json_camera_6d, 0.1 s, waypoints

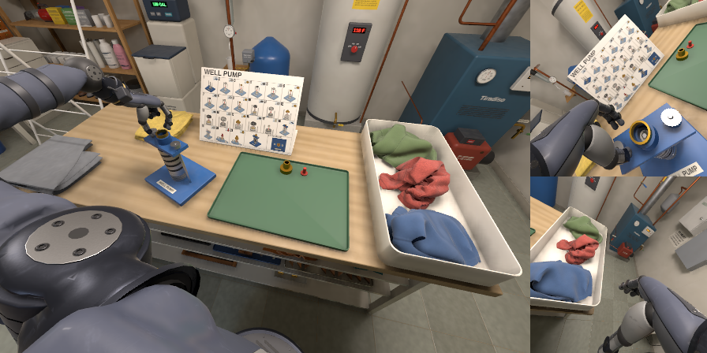R 536 133 300, 0 68 73, 59 -59 55, 96, tips 15 -12 123, 21 106 124, 4 106 125, -13 107 122, -28 104 102. L -335 -152 666, 0 68 73, -56 60 -56, 38, tips 16 -18 125, 24 -71 125, 7 -71 125, -10 -40 66, -21 -39 59. Base. Head 36 47. Camera 585, 0 -68 -73
{"right": {"position": [0.536, 0.133, 0.300], "rotation": [-0.810, -0.430, 0.399, 0.586, -0.593, 0.553], "gripper": 0.096, "thumb": [0.015, -0.012, 0.123], "index": [0.021, 0.106, 0.124], "middle": [0.004, 0.106, 0.125], "ring": [-0.013, 0.107, 0.122], "little": [-0.028, 0.104, 0.102]}, "left": {"position": [-0.335, -0.152, 0.666], "rotation": [0.827, 0.410, -0.386, -0.563, 0.605, -0.564], "gripper": 0.038, "thumb": [0.016, -0.018, 0.125], "index": [0.024, -0.071, 0.125], "middle": [0.007, -0.071, 0.125], "ring": [-0.010, -0.040, 0.066], "little": [-0.021, -0.039, 0.059]}, "base": [0.000, 0.000, 0.000], "head": [0.627, 0.822]}

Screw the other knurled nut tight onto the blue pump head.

{"right": {"position": [0.536, 0.133, 0.301], "rotation": [-0.810, -0.430, 0.399, 0.586, -0.592, 0.552], "gripper": 0.096, "thumb": [0.015, -0.012, 0.123], "index": [0.021, 0.106, 0.124], "middle": [0.004, 0.106, 0.125], "ring": [-0.013, 0.107, 0.122], "little": [-0.028, 0.104, 0.102]}, "left": {"position": [-0.346, -0.153, 0.667], "rotation": [0.828, 0.408, -0.384, -0.561, 0.608, -0.562], "gripper": 0.036, "thumb": [0.011, -0.020, 0.125], "index": [0.024, -0.071, 0.125], "middle": [0.007, -0.071, 0.125], "ring": [-0.010, -0.040, 0.066], "little": [-0.022, -0.040, 0.059]}, "base": [0.000, 0.000, -0.001], "head": [0.626, 0.822]}
